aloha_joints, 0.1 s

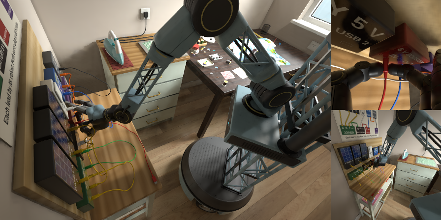R joints -32 48 0 106 -156 35 -156, 835 401 858, 83 23 -50, 55 -46 70, 6, tips 0 -16 157, 30 103 173, 0 13 160, -30 98 174. Torso joints 447. Base. Camera 335 702 1519, 18 -64 -75, -92 -37 10
[-0.558, 0.830, -0.007, 1.855, -2.717, 0.615, -2.720, 0.04, 0.000, -0.016, 0.157, 0.030, 0.103, 0.173, 0.000, 0.013, 0.160, -0.030, 0.098, 0.174, 0.447, 0.000, 0.000, 0.000]

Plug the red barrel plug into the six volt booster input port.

[-0.558, 0.830, -0.007, 1.855, -2.719, 0.614, -2.720, 0.10, 0.000, -0.022, 0.158, 0.030, 0.123, 0.158, 0.000, 0.019, 0.160, -0.030, 0.120, 0.160, 0.447, 0.000, 0.000, 0.000]
